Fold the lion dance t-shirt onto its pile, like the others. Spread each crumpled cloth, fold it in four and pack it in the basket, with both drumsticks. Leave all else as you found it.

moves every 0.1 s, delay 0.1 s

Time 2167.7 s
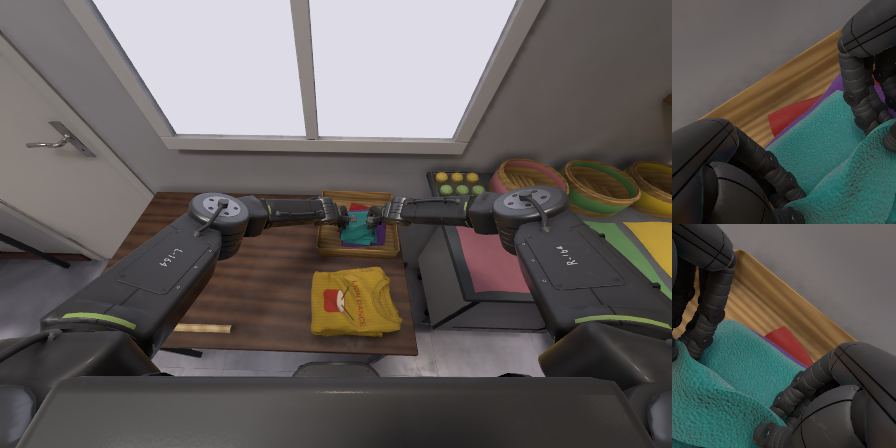C554 R530668366481598490488507599002t519533604i518549606m504546604r489542602l477543592e579576301 L509668366526596489486493401001t510468604i518455606m504452607r489462602l477460592e446583305 E500554

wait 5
L499499497
hold
hold
hold
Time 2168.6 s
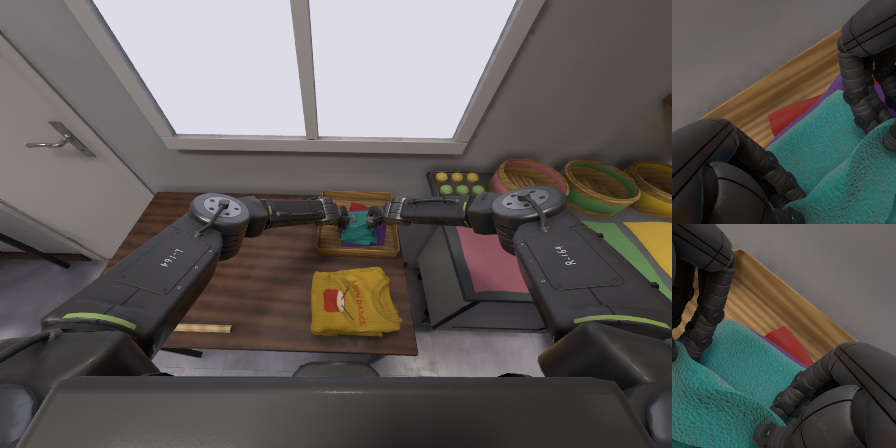C554 R530668366481598490488507599002t519533604i518549606m504546604r489542602l477543592e578576301 L509668366526596490486493401001t510468604i518455606m504452607r489462602l477460592e446583305 E500554

hold
R499499501 L499499501
R499499504501500500500 L499498504
R499498507 L499498507501500500500
R500498508502500500500 L499498509
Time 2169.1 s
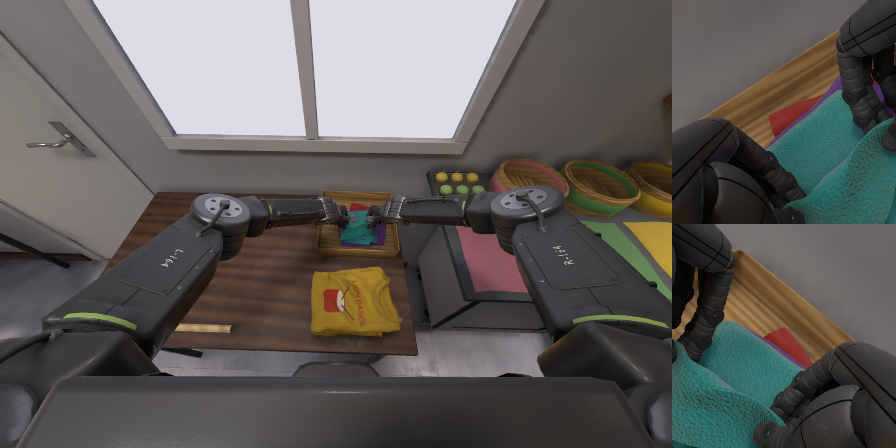C554 R530668367481598491488507599002t519533604i518549606m504546604r489542602l477543592e578576302 L508668367526596489486493401001t510468604i518455606m504452607r489462602l477460592e447583305 E500554

R500498509 L500498509
R500499508 L500498508502500500500
hold
hold
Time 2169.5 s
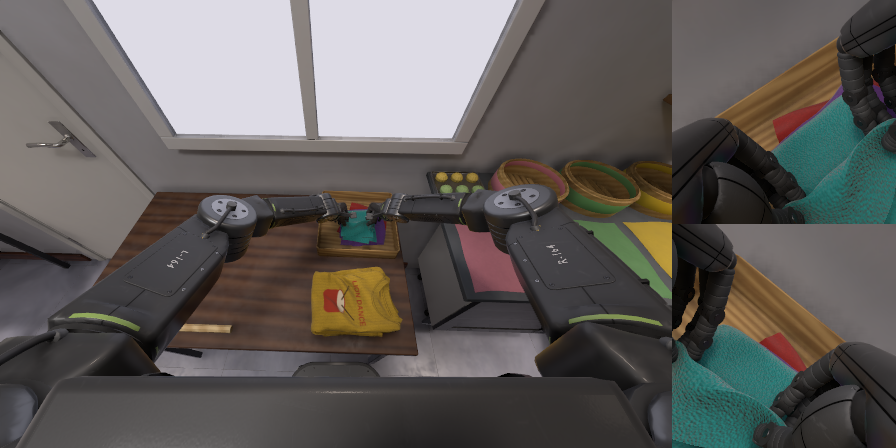C554 R530667370481598492488506599002t519533604i518549606m504546604r489542602l477543592e576576302 L509667369526596490486494401001t510468604i518455606m504452607r489462602l477460592e450584304 E500554

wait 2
R500498498
hold
Ri499487495 Lt505479491
R500499498501500500500t495509496i499494497m500502500r500507501l499506501 L499498498500499500500t504489496i499505498m499502498r499493501l498494502
R500498497t494491500i500508499m500513501r500515501l498516502 Lt503507500i499489500m499490499r499481502l497481502
